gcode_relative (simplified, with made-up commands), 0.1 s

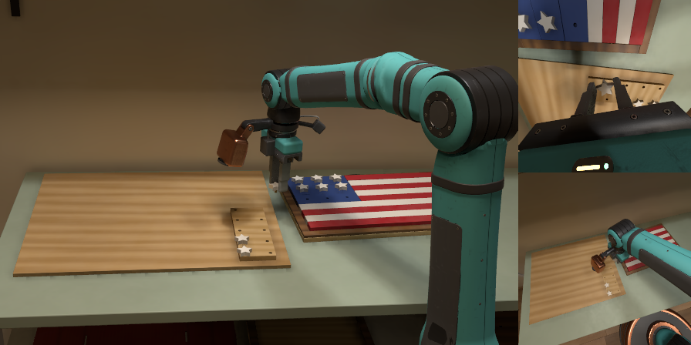R 548 380 106, 0 0 -100, -80 -60 0, 31. Camera -910 201 823, 89 14 -43, 17 -98 5

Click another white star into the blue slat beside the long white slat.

G91 G1 X18.2 Y-13.4 Z-4.7 A-0.1 B0.0 C0.5 S27.5
